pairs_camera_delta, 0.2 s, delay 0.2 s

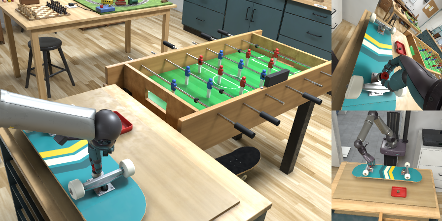R -198 157 990, -6 85 52, -28 -51 81, 18, tips 14 29 124, 24 62 125, 6 62 125, -10 40 59, -21 40 54. Camera 774, 6 -85 -52

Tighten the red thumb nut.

position x=-1 y=+1 z=-1 rotation rx=-3.4 ry=+50.9 rz=+30.9 grip=-15 thumb thumb_x=+3 thumb_y=+12 thumb_z=-3 index index_x=-1 index_y=-6 index_z=-2 middle middle_x=+0 middle_y=-4 middle_z=-1 ring ring_x=+0 ring_y=+1 ring_z=-2 little little_x=+0 little_y=+1 little_z=-2
